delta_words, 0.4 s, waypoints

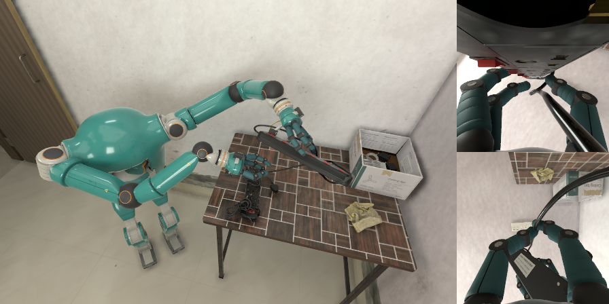R 132 660 596, 94 32 -13, 13 -1 99, 3, tips 0 0 142, 12 7 147, -12 33 147. L 249 511 558, 42 38 -83, 61 56 56, 38, tips 0 29 145, 12 -41 147, -12 -11 141. Camera 972, 0 68 73, 100 0 0

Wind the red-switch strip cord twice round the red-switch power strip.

R right 0 close 3t500512493i500484492m500499500 L right 0 close 38t500467489i500539492m500509498
